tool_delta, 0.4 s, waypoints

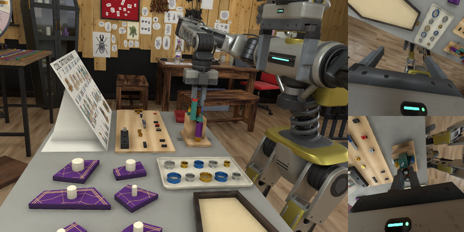R 101 251 953, 0 100 0, 99 0 17, 17. L 217 64 565, 0 100 0, -35 0 94, 110. Base. Camera 383, 2 30 95, 100 -7 0

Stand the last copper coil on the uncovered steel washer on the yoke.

R500500500500501500515 L500500500 B500500500
